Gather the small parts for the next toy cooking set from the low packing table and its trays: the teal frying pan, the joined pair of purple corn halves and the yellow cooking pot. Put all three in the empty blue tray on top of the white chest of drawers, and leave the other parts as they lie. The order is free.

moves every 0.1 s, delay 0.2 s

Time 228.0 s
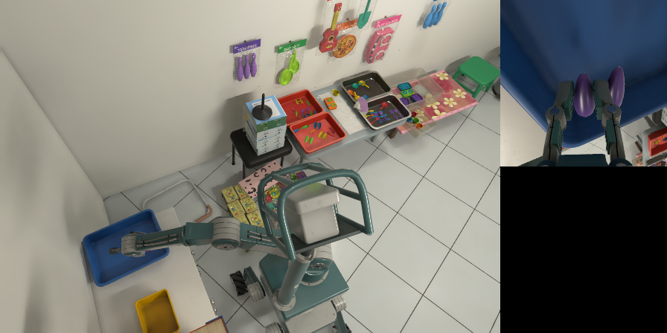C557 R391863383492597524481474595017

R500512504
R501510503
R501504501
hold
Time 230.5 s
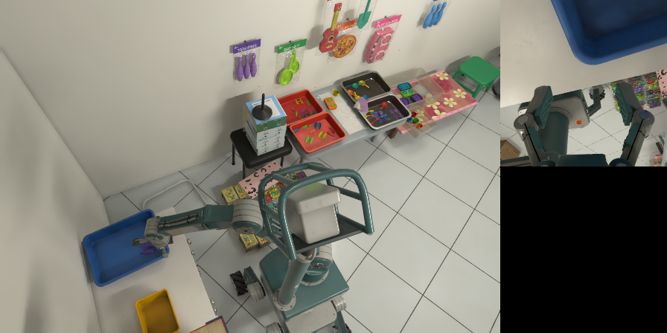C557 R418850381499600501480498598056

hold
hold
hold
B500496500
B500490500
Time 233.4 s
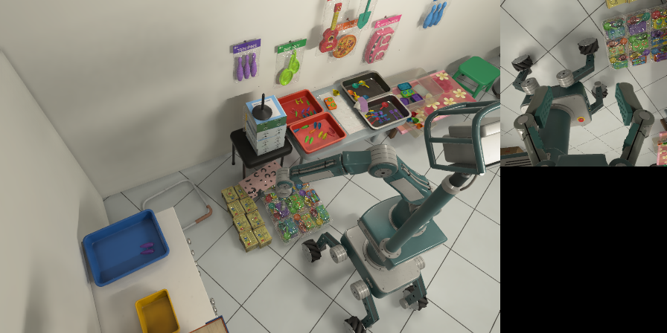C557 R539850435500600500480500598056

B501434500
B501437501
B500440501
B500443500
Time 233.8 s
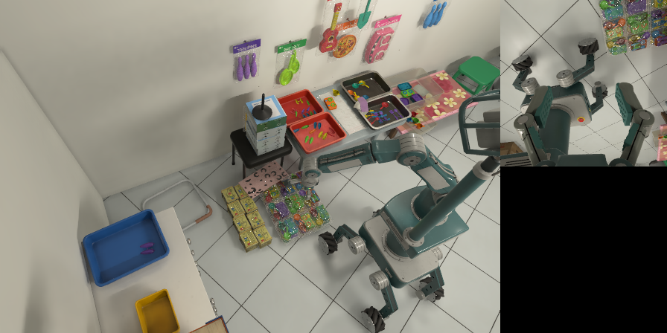C557 R567850448500600500480500598056

B500446500
B500450500
B500454500
B501458500
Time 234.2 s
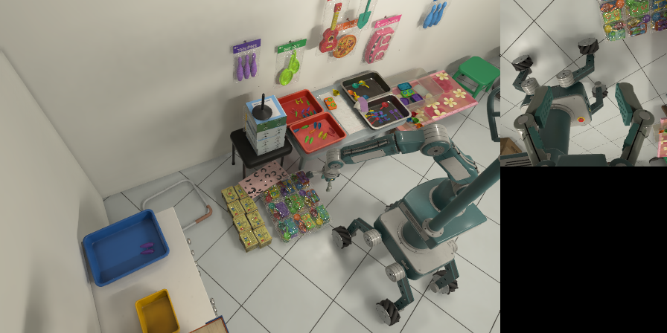C557 R590850458500600500480500598056

B501463500
B500468500
B500473500
B500478500
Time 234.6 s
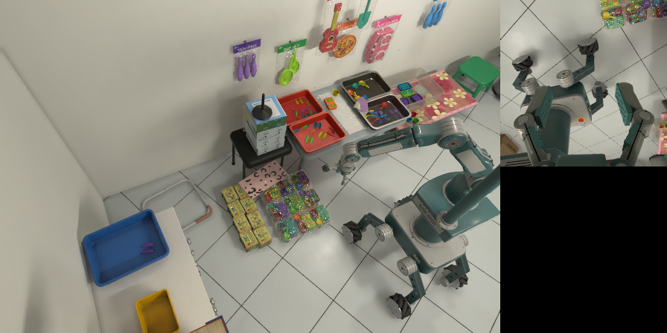C557 R608850466500600500480500598056

B500483500
B500488500
B500494500
B502498500
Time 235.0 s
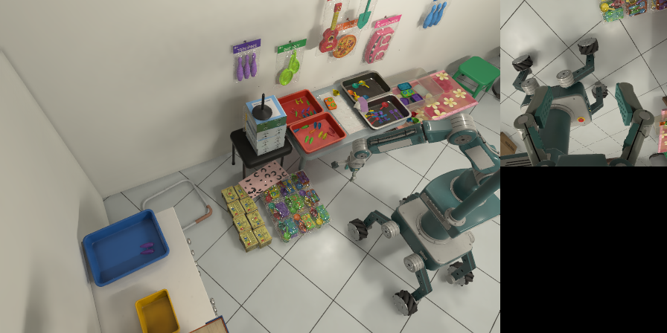C557 R617850470500600500480500598056

B507500500
B516499500
B524498500
B532497500
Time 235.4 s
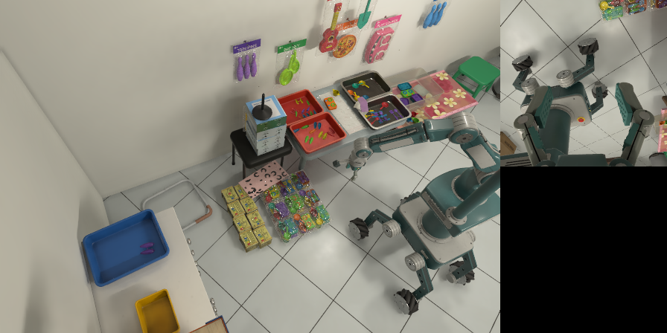C557 R618850471500600500480500598056

B540496500
B547496500
B553496500
B557495500
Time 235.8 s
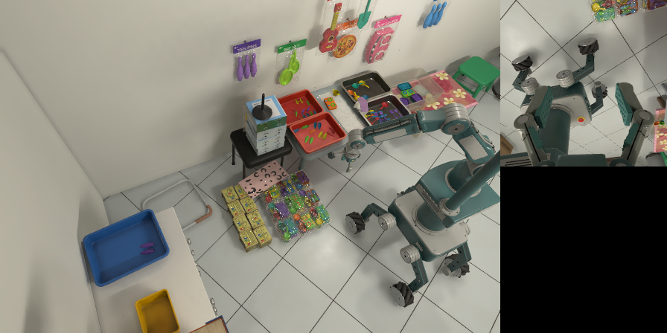C557 R614850482500600500480500598056

B562495500
B565495500
B567495500
B568494500
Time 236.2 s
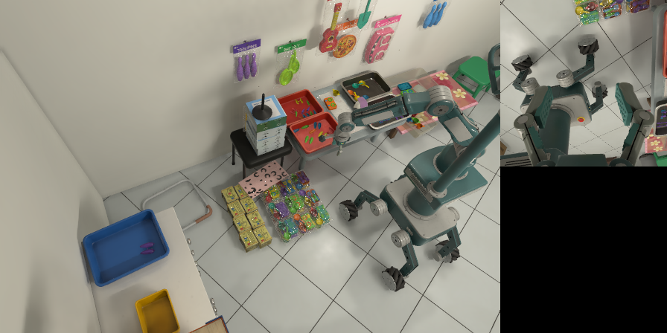C557 R606850505500600500480500598056

B569494500
B568495500
B565495500
B562495500
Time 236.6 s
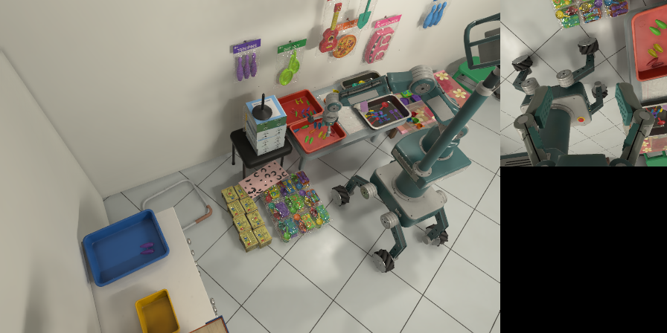C557 R596850534500600500480500598056

B558495500
B553495500
B547496500
B540497500
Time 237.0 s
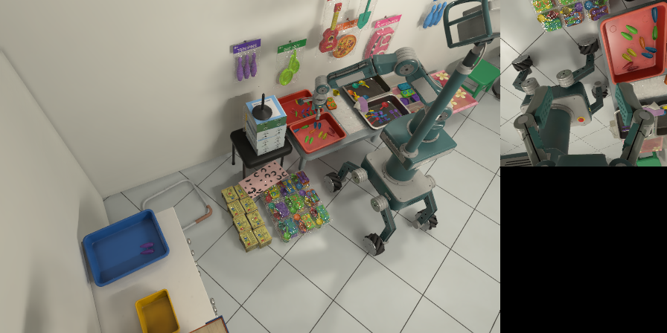C557 R587850561500600500480500598056

B533498500
B525498499
B517498499
B508499500
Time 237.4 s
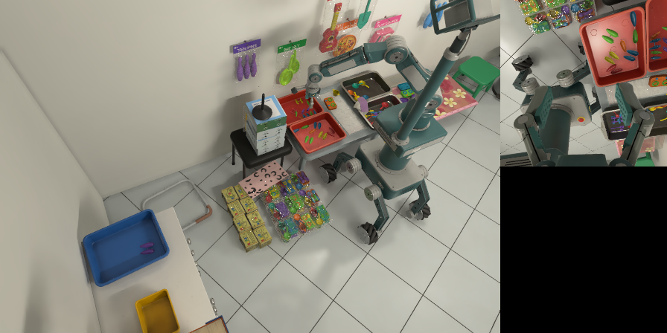C557 R580850581500600500480500598056

hold
hold
hold
hold
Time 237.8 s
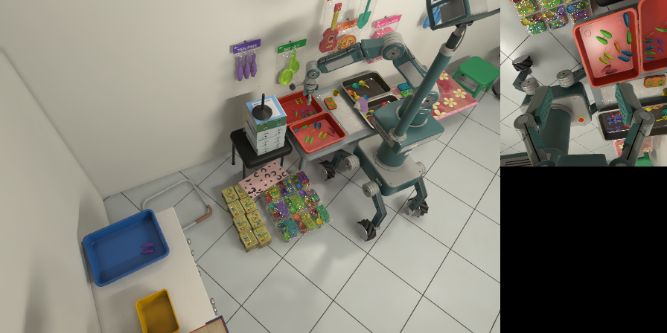C557 R578850586500600500480500598056

R507504508500502500500
R513510517500505500500
R519515526500507501500
R523519532500508501500
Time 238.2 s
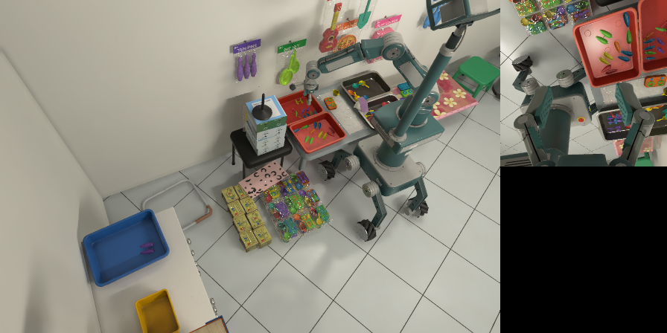C557 R579851587500600500481500598056

R525522536500510501500
R526523537501510501500
R527523537501510501500
R527524537501510501500
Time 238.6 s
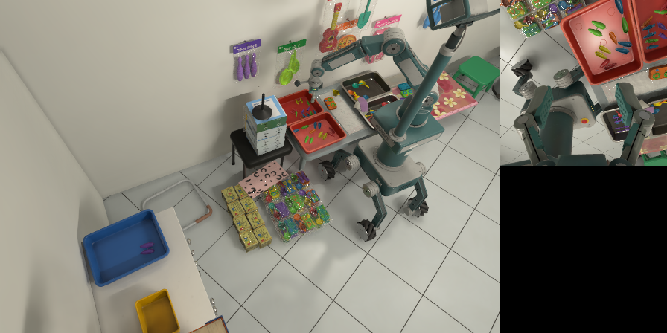C557 R588860601499600500494500600056

R527524537500510500500
R527523537500510500500
R527523537501510501500
R526523537501510501500
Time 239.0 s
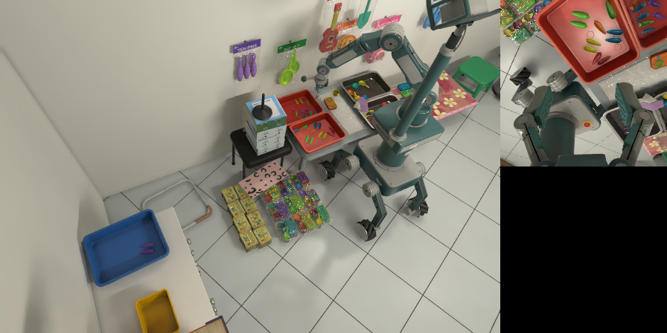C557 R600872617498600500509500600056

R526524537501510500500
R527524537501510500500
R527524537501510501500
R527523537500510501500
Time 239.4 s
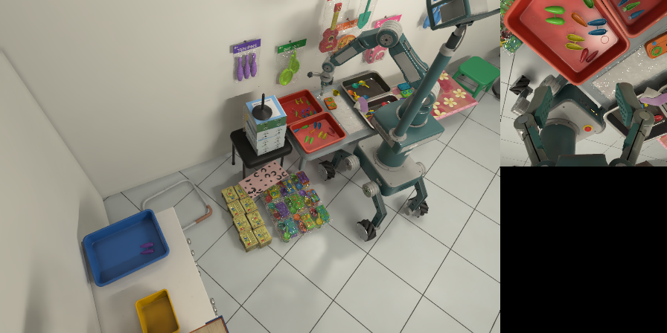C557 R610882632498600501523499597056

R527523537500510501500
R526524537501510501500
R526524536501510500500
R526523537501510500500
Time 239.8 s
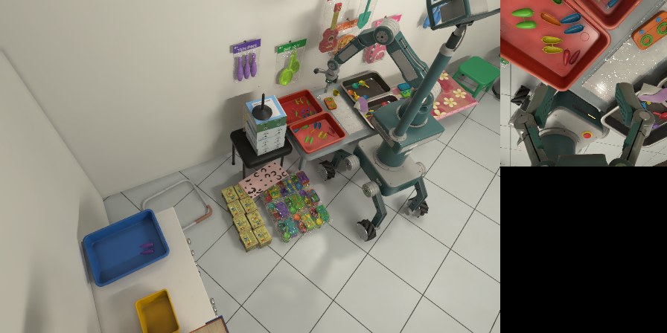C557 R621893649497600501538500593056

R526523537501510501500
R527524537501510501500
R527524537501510501500
R526524537501510501500
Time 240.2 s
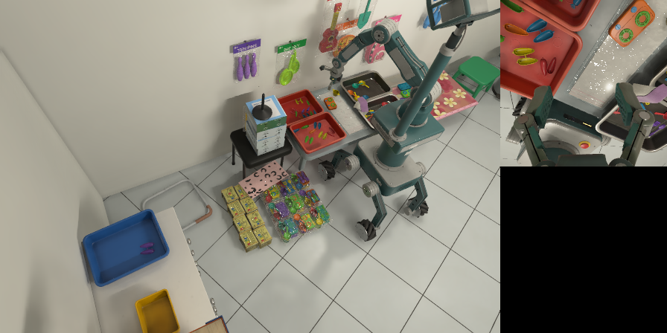C557 R634906668496600503553500585056

R526523537501510501500
R526523536501510500500
R526524536501510500500
R526524537501510501500
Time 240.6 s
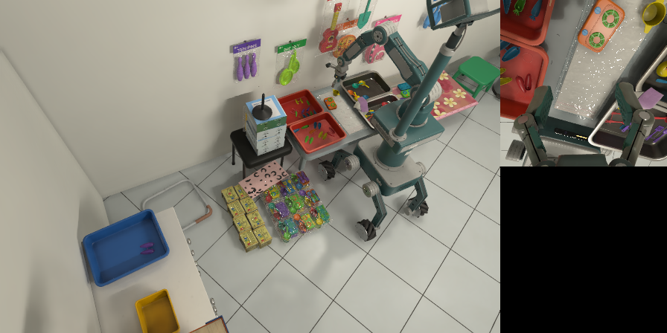C557 R644916682496600504564500577056

R526525536500510501500
R524526534500510501500
R518530527501507500500
R511533518501504500500
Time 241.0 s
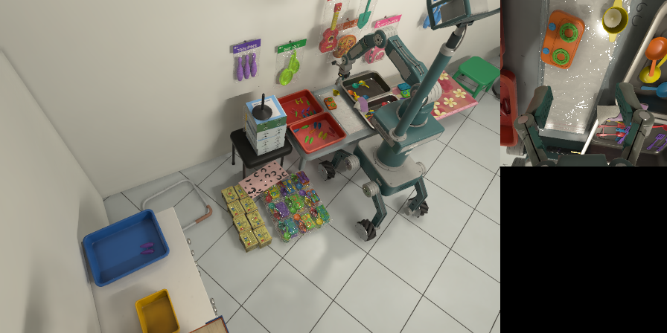C557 R657929701496600505577500564056

R505528508
R501519503501501500500
R499509500
hold
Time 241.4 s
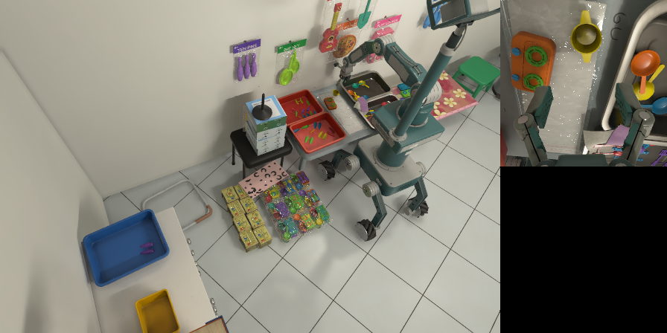C557 R663943710496600505581501558056

R500498500
hold
R500500500500500501496
R499508502
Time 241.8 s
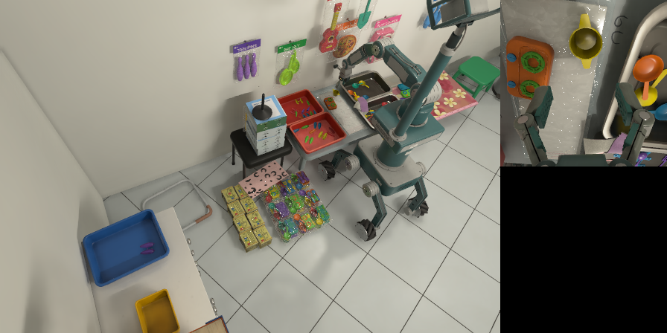C557 R662946710496600506582500558056

R498518505
R497528506
R496532508
R497528505
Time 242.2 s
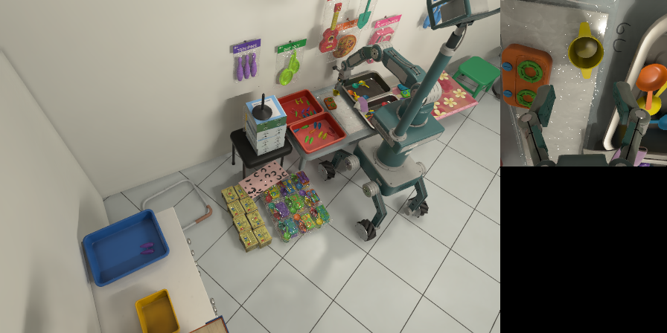C557 R662950711495600505582501558052

R499521502501501500500
R499515501
R500511500
R500505500
